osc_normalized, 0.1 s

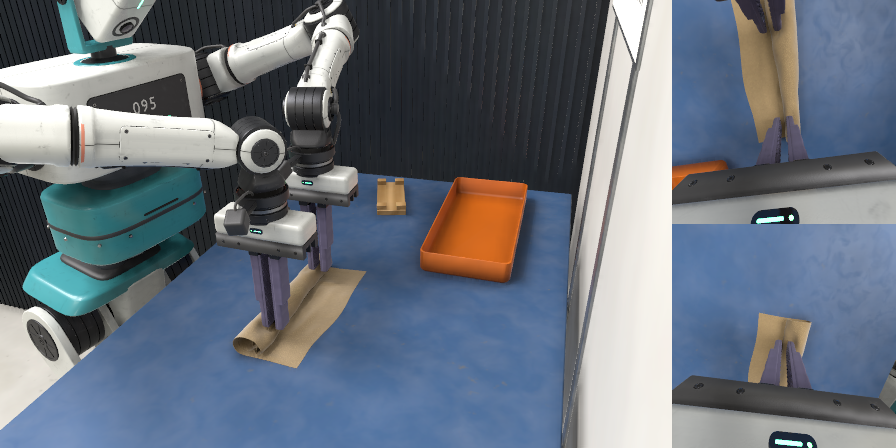R 492 -113 37, 0 -1 -100, -98 -19 1, 10. L 462 43 39, 0 0 -100, -98 -19 0, 10. Base. Camera 939 -599 515, -50 73 -45, 84 54 -5

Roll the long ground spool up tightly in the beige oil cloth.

[0.000, 0.000, 0.000, 0.000, 0.000, 0.000, 0.84, 0.000, 0.000, 0.000, 0.000, 0.000, 0.000, 0.84, 0.000, 0.000, 0.000]
